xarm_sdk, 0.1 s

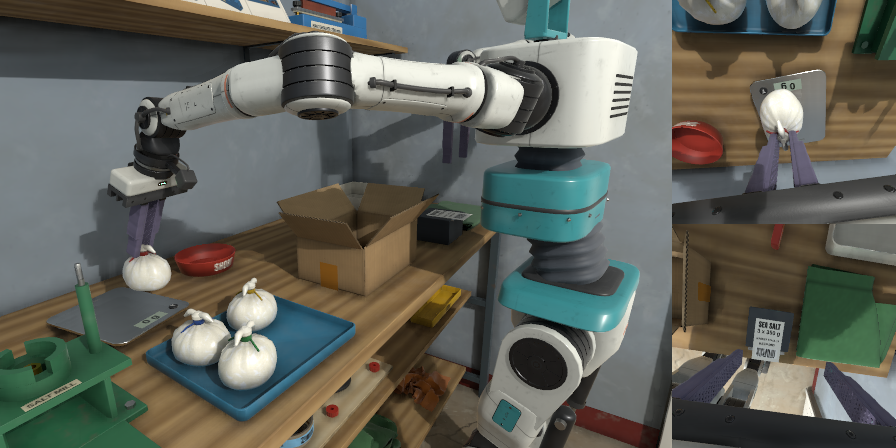R 360 -241 243, 1 0 -100, 13 -99 0, 128. L 564 609 154, 42 10 -90, -25 97 -1, 16. Base. Camera -202 899 400, 65 -71 -28, -74 -67 -3
right.set_servo_cartesian([360.5, -241.2, 243.0, 179.9, -0.3, 7.7])
right.set_gripper_position(850)
left.set_servo_cartesian([563.7, 608.8, 154.0, -179.6, 25.7, -165.2])
left.set_gripper_position(109)
base.move(0.0, 0.0, 0.0)

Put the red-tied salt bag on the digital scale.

right.set_servo_cartesian([360.3, -241.4, 243.2, 180.0, -0.3, 7.7])
left.set_servo_cartesian([592.3, 624.2, 146.2, -179.9, 25.8, -156.3])
left.set_gripper_position(3)
